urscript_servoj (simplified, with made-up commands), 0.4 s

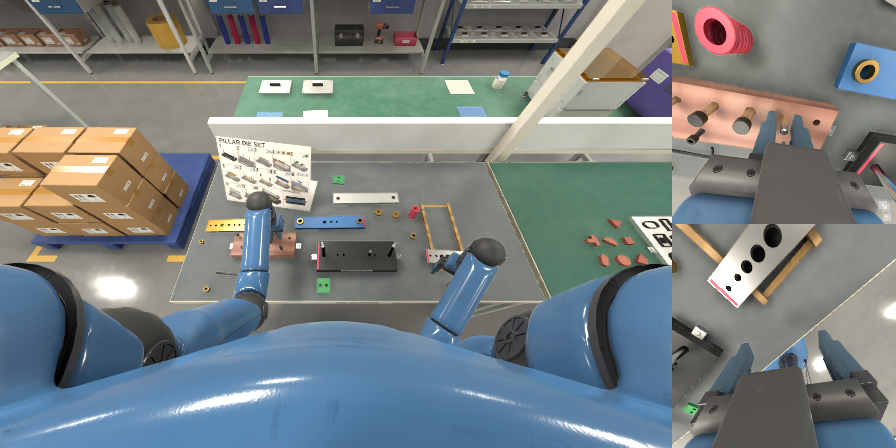R joints 35 -9 121 0 -112 0, 318 -382 99, 0 0 -100, -57 -82 0, 94. L joints 4 11 89 0 -100 -3, 503 241 48, 0 0 -100, 0 -100 0, 23. Torso joints 759. Base. Head 0 60. Camera 97 0 848, 50 0 -87, 0 -100 0
right: servoj([0.6087, -0.1541, 2.1045, -0.0031, -1.9489, -0.0012])
right: rq_move(0)
left: servoj([0.0614, 0.1913, 1.5507, 0.0005, -1.7447, -0.0578])
left: rq_move(192)
set_torso([0.759])
set_base([0.000, 0.000, 0.0000])
set_head([0.0016, 1.0479])

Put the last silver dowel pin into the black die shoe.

left: rq_move(255)
set_base([0.000, 0.000, 0.0001])
